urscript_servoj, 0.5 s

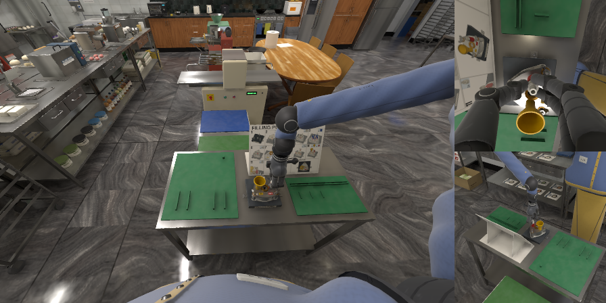R joints 103 44 -124 128 -68 -8 -10, 565 -246 127, 0 -5 -100, -100 -1 0, 5, tips 0 -14 176, 15 10 175, -15 18 178. Torso joints 873. Base. Camera 134 -9 809, 68 -2 -73, -3 -100 0
servoj([1.7914, 0.7628, -2.1611, 2.2294, -1.1820, -0.1454, -0.1788])
rq_move(246)
set_thumb([0.000, -0.014, 0.176])
set_index([0.015, 0.010, 0.175])
set_middle([-0.015, 0.018, 0.178])
set_torso([0.873])
set_base([0.000, 0.000, 0.0000])

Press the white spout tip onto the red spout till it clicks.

servoj([1.7649, 0.7611, -2.1685, 2.2125, -1.1640, -0.1684, -0.1961])
rq_move(255)
set_thumb([0.000, 0.008, 0.165])
set_index([0.015, -0.003, 0.171])
set_middle([-0.015, -0.001, 0.171])
set_torso([0.871])
set_base([0.000, 0.000, 0.0001])
